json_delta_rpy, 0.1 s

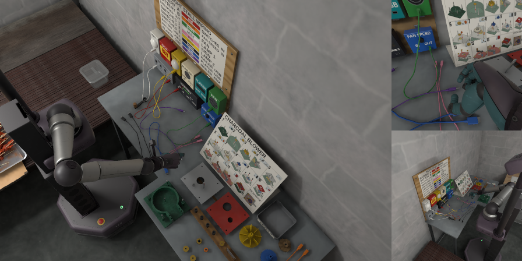R 415 -349 86, 37 48 -80, 80 -60 0, 18, tips 17 23 107, 17 68 108, 6 44 74, -10 40 66, -21 39 60. Base. Camera 27 -1000 1634, 32 39 -87, 79 -61 1

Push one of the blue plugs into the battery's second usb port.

{"arm": {"position": {"x": -1.4, "y": 0.0, "z": -1.5}, "rotation": {"roll": -0.1, "pitch": 0.1, "yaw": -3.9}, "grip": 0.15}}
